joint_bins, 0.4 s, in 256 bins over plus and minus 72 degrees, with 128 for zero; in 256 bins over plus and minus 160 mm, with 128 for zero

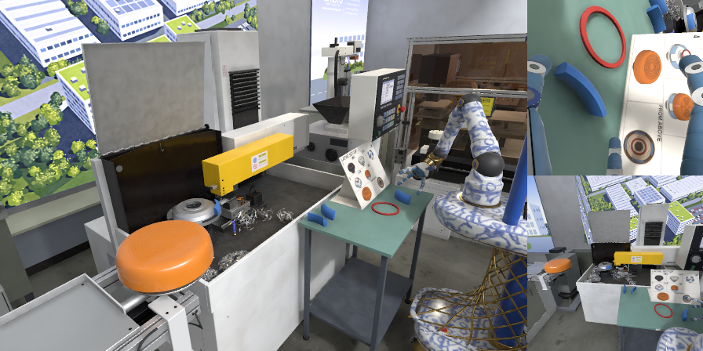R joints 59 44 8 120 -124 -61 80, 406 -123 224, 43 73 -53, 88 -21 42, 142, tips 0 -82 147, 70 41 147, -71 41 147. Torso joints 558. Base. Camera -8 1595 947, 59 -71 -38, -78 -63 -4

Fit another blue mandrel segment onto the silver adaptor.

124 136 132 131 138 139 119 255 128 128 128 128 128 128 128 128 128 128 128 128 128
